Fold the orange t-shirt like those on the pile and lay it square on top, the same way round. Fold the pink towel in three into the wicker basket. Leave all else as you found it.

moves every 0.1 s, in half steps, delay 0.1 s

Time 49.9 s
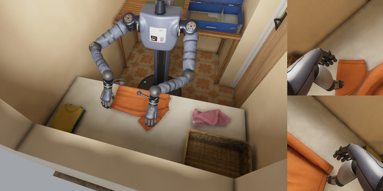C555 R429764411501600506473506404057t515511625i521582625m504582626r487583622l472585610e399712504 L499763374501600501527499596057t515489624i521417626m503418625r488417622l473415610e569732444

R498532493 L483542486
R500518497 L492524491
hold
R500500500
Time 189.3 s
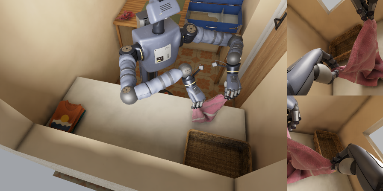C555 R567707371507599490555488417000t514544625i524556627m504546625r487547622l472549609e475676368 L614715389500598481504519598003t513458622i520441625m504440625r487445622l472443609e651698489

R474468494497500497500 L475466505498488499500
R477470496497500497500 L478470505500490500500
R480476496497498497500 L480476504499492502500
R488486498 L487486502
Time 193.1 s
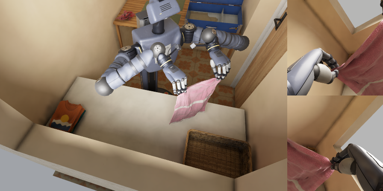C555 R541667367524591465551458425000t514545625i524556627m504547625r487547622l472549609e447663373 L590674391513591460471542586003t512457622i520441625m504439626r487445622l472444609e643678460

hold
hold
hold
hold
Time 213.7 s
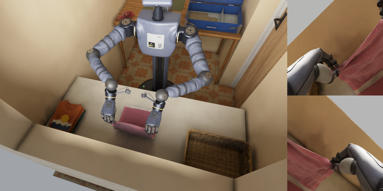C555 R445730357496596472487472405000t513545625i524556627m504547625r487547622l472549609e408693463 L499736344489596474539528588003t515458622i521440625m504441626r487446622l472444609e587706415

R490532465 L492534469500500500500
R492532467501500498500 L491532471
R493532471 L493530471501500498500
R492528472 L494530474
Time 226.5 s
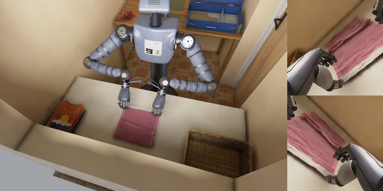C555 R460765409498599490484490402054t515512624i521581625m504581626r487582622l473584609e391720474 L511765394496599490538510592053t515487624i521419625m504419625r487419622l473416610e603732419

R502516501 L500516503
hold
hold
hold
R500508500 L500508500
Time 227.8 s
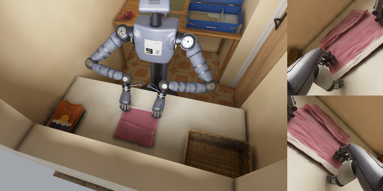C555 R460774409499600492483492402054t515513624i521581625m504581626r487582622l473584609e393724475 L511774395497600492537509592053t515487624i521419625m504419625r487419622l473416610e603735423

Lt501501501
Rt500501500r500497500l500497500 Lt501499500r500502500l500502500
R498506499t501506500i500497500m500498500r500494500l500494500 Lt501494500i500503500m500501500
Rt501511499i500494500m500497499 L500506497t501489499i500505500m500502500r500504500l500504500
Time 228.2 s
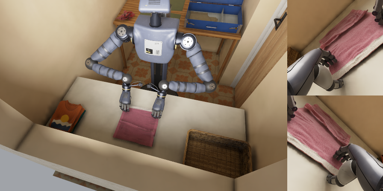C555 R460774409499600492484492402054t515513624i521581625m504581626r487580622l473582609e393724475 L511774395497600492537508592053t515487624i521419625m504419625r487419622l473417610e603735423

R498506496t501517498i500492499m500495499 Lt501484498i500508499m500504499
R498506493t501514498m500496499r500497500l500497500 L498506493t501486499m500504500r500505500l500505500
R498506493497502500500t501514498i500493499m500494500r500496500l500496500 Lt501486498i500508499m500506499r500506500l500506500
R498504496t501511498i500493499m500494499r500495500l500495500 L498504496t501489498i500507500m500506500r500506500l500506500
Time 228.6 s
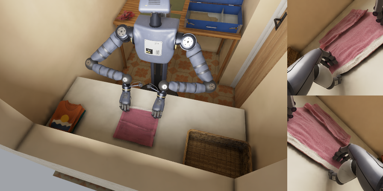C555 R460775408499600492483492402033t516526623i521573624m504576624r487575622l473577609e393724475 L511775395497600492537508592034t516474623i521427624m504423625r487424622l473422610e603736423

R497502497t501509499i500493500m500494500r500495500l500495500 L498504496499500502500t501490498i499507500m500506500r500505500l500506500
R497502497t500507499i500493500m500494500r500495500l500495500 Lt500493499i499506500m500506500r500505500l500505500
R498502499t500506499i500494499m500495500r500495500l500495500 L500502497t500495499i500506499m500505500r500505500l500505500
R500502497t500505499i500494499m500495500r500495500l500495500 Lt500496499i500506499m500505499r500505500l500505500
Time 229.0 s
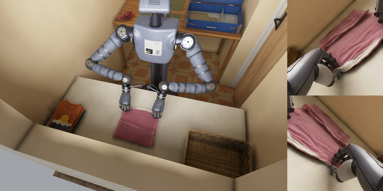C555 R460775407499600491483490402017t516536621i521566625m504570624r487569622l473571609e393724475 L510775394496600491537510592016t517463621i520434625m504430625r487431622l472429610e603736423

R500504497t500504499i500495499m500495499r500495500l500495500 L500502497i500505499m500505500r500505500l500505500
Ri500495500 Lt500498500i500504500e500494494
R498502499t500504499i499495499m500496499r500497500l500497500 L500502497t500497500i500504500m500503500r500503500l500503500
R500502497t500504499m500497500r500498500l500498500 Lt500496499i500504499m500503499r500502500
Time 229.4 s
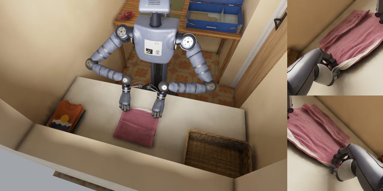C555 R460775407499600490483490402008t516540621i521562624m504565624r487563622l472565609e393724475 L510775393496600491537510592009t517460621i521438624m504434625r487436622l472434610e603735422

R500504497t500504499i500496499m500497500r500498500l500498500 L500502497500500500500t500495499i500505499m500504499r500503500l500503500
R500504497t500504499i500496499m500497500r500498500l500498500 L500504497t500495499
R498504496499500502500 L498504496
Rt500505499i500496499m500497500r500498500l500498500 Lt500494499i500505499m500503500r500502500l500502500
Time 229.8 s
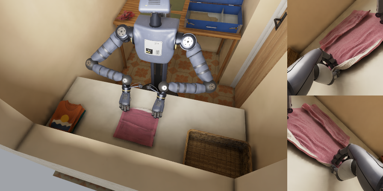C555 R460775406498600490483490402004t516541621i521559623m504562624r487561622l472563609e394724474 L510775393496600491537510592005t517458621i521440624m504437624r487439622l472438610e603735422

R498504496 L498504496t500494498
Rt500506498r500498500l500498500 L498504496i500506499m500503500r500502500l500502500
R498504496i500496499m500498500 L498504493t500493497m500504499r500502500l500502500
R498504496m500498500 L498504493500500500500
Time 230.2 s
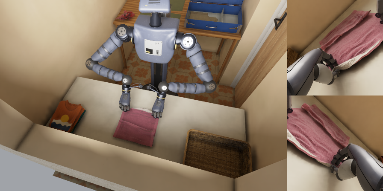C555 R460775406498599490483489402003t516542621i521558623m504561624r487559622l472561609e394724474 L510775392496600491537510592004t517459622i521441625m504439624r487441622l472440610e602735422

R500504494t500506498r500499500l500499500 Lt500492497i500506498r500502500
R500504494t500507498i500496499m500498500r500499500 L498506496l501501500
R498504496m500498500r500499500l500499500
Ri500496499m500497499r500499500l500499500 Lt499491497i499506498
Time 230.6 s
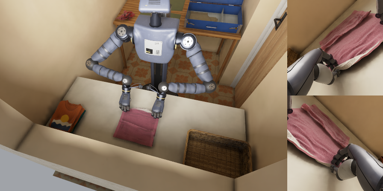C555 R460775405498599490483489402002t516542622i521557624m504560624r487558622l472559609e394724474 L510775392496599491537510592003t517459622i521441625m504441624r487444622l473441610e602735422

Rt500508497i500495499r500499500l500499500
Rr500499500l500499500
Li500507498m501502500
Rr500499500l500499500 L501504496
R498496496 L500496494
R497488495m500497499 L498486493t500491497m500503499r500501500l500501500
R497478492503500500500 L498476490501500498500
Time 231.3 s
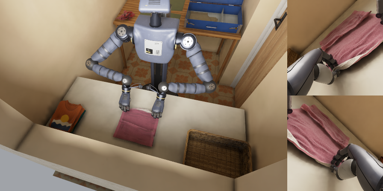C555 R459774405498599490483490402001t516542621i521557624m504560624r487556622l472558609e394724474 L509774391496599491537510592002t517458622i521441625m505441624r487444622l473441610e602735421

R499470492t501507498i499496499r500499500 L497470492t500491497i499508497
R499466492503500500500i499497499m500497499e496480486 L498468493503500500500l500501500
R498468493m500496499l500499500e495478488 L498468493504500498500
R498474493503500500500t500505498i500496499r500499500 L498474493r500501500
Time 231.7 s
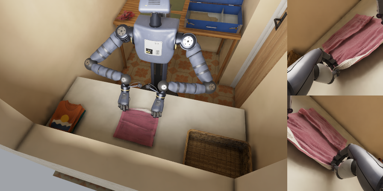C555 R459768403498600492483492402000t516546621i521555624m504559624r487555622l472558609e393721472 L509768389497600493537508592002t517458622i520440625m504442624r487445622l473443610e601733419

R498480496 L497478495
R500488497501500498500r500499500l500499500 L500488497m500503499
Rt501506498m501496499r500499500 Li500509497
R500498500i499495498
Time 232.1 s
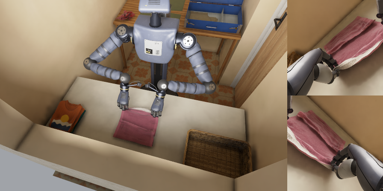C555 R459764402499600493483493402000t516546621i521555624m504558624r487554622l472556609e393719470 L509764388498600493537507592002t517458622i520440625m504442624r487445622l473443610e600731417

Rl500499500 L500500500
Rr500499500 Lt500491496
Rt501507497i500495498
hold
R498500499 L500498500
R498492493503500500500 L498490493503500500500
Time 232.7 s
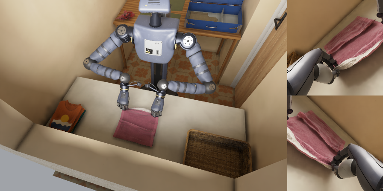C555 R459764402499600493483493402000t516546621i521554624m504558625r487553622l472555609e393719470 L509764388497600493537507592002t517458622i521440625m504442624r487445622l473443610e600731417

R496482486506500500500 L496482486504500498500
R496474483506500500500 L496476480507500498500
R496474480506500500500 L494474479507500498500
R494474476507500498500 L494474476507500498500
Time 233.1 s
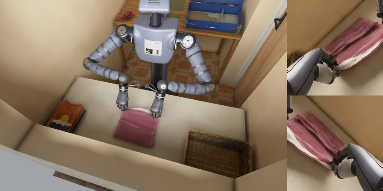C555 R458760399499600497483497402000t516546621i521554624m504558625r487553622l472555609e393717468 L508760385498600497537503593002t517458622i521441625m504442624r487446622l473443610e598729415

R491476474508500499500 L494476474508500497500
R491478471508500499500 L492480469508500497500
R492484467510500498500 L490484465508500497500
R491488461510500498500 L490488463508500497500e478480479
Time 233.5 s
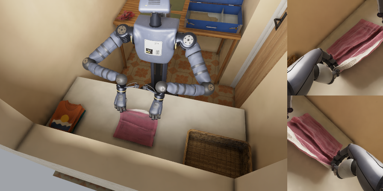C555 R456755394500600503483503402000t516546621i521554624m504558625r487553622l472555609e394713464 L506756380501600503538497593002t517458622i521441625m504443624r487446622l473443610e594726411

R488490458510500498500 L488490458510500495500
R488492456510500498500e512482473 L488492456510500495500
R486494454511500499500 L488492453511498496500
R488496453511500499500 L486496454511500496500
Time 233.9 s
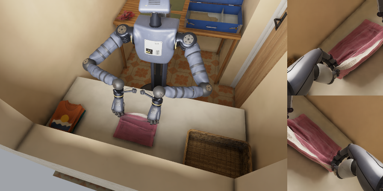C555 R454753385502599511483511402000t516546621i521554624m504558625r487553622l472555609e396710459 L504754371504599510537489592002t517458622i521441625m504443624r487446622l473443610e589722407

R486500454510500498500 L488500453511500496500
R488508456510500498500 L488508456511500496500
R488516456511500499500 L487514457508500497500
R488522458511500499500 L488522458508500497500
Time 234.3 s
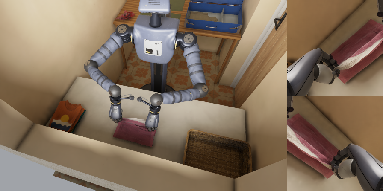C555 R451755375503598520483520403000t516546621i521555624m504558625r487553622l472555609e401709453 L501754361508598519536479591002t517458622i521441625m504443624r487446622l473443610e581720403

R488524461510500498500 L490524460510500495500
R490524465510500498500 L491524464510500495500
R490522468510500498500 L490524468508500497500
R492524472508500499500 L491524471507500498500
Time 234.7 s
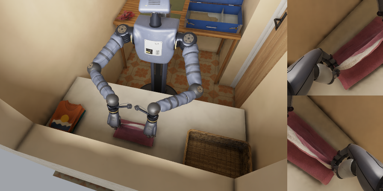C555 R449760367505596528484529406000t516546621i521555624m504557625r487553622l472555609e407709447 L499759353511596526536471589002t517458622i521441625m504443624r487446622l473443610e573718401

R495526475508500499500 L494526474507498498500
R495526478508500499500 L495526478507498498500
R494524479506500500500 L494524482507500498500
R496522483504500498500 L496522483505500497500
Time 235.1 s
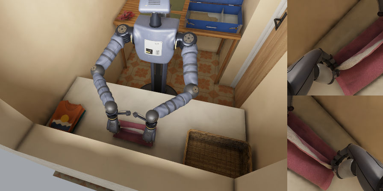C555 R447765362506594535484535408000t516546621i521555624m504557625r487553622l472555609e414710442 L497765348512594532535466587002t517459622i521441625m504443624r487446622l473443610e566717401

R496518489504500498500 L496518486504500498500
R497510495 L498510493
hold
hold
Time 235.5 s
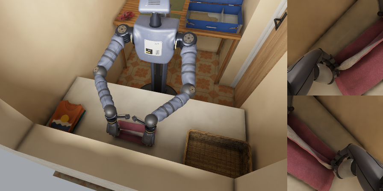C555 R447768360507593537485537409000t516546621i521555624m504557625r487553622l472555609e418710440 L497768345513593535534463586002t517459622i521441625m504443624r487446622l473443610e561717401

hold
R500502500 L498502496
R500504500 L498504490
R500506500 L496504489497500500500
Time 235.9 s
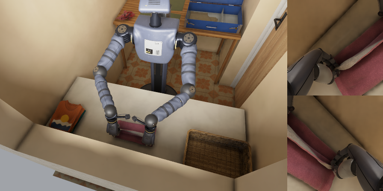C555 R447768360507593537485537408000t516546621i521555624m504557625r487553622l472555609e418710440 L496769345513593535534463586002t517459622i521441625m504443624r487446622l473443610e561717401

R500506500 L496504489
R502506501 L498506487497500500500
R500504503 L498506487
R499504502 L498504487497500500500
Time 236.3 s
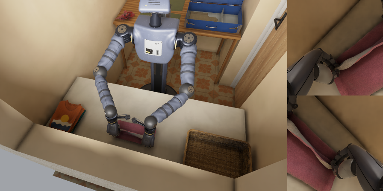C555 R447770360507593537485537408000t516546621i521555624m504557625r487553622l472555609e418711440 L496770342513594533535465587002t517459622i521441625m504443624r487446622l473443610e559716401

R500504500 L498502490
L498502496499500502500
R500502500502500501500
hold
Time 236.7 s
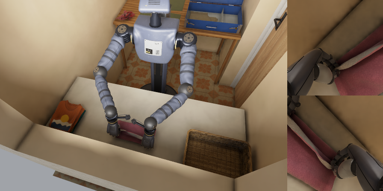C555 R447770360507593537484537409000t516546621i521555624m504557625r487553622l472555609e418711440 L495770341513594532535466587002t517459622i521441625m504443624r487446622l473443610e557716401

hold
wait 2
R500500500t501506498 L501500498
R500500497t500505499i500495499 L500500497
R500502497t500501499i500497499m500498499r500502500l500501500 L498500496t500494498i500506498m500501500r500499500l500499500
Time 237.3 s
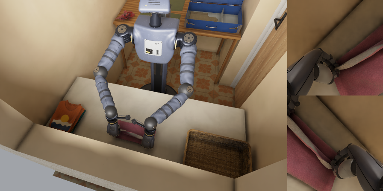C555 R447770360506593537484538409000t516546621i521555624m504557625r487553622l472555609e419711440 L495771340513594532535466587002t517459622i521441625m504443624r487446622l473443610e557716401

R500502497t499492502i500503501m500502500r500506500l500506500 L498502496t499503501i500501500m500497501r500495500l500495500
R500502497t499487503i500507501m500505501r500508500l500507500 Lt498509502i500497500m500495501r500492500l500494499
R498502496t499487503r500508500l500507500 L500500497t498511502i500495500m500493501r500492500l500492500
R500502497t500487502i500510501m499507501r500507500l500507500 L498500496t499512502i500493501m500494501r500493500l500493500
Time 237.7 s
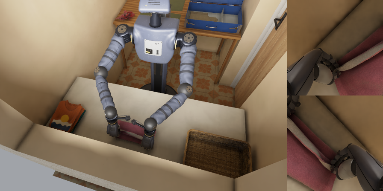C555 R446771359506593537484538409007t515537623i521559625m504560625r487559622l472561609e420711439 L495771340513594532535466587009t516464623i521440625m504440625r487440622l473438609e556716401

R501502496t500494500m499504500r500504500 Lt500506501i500496501
Rt500494500i500507500m500505500r500505500l500506500 L500500497t500505500i500496500m500496500r500496500l500496500
R500500497t500497500i500503500 L500500497l500497500
R500500497
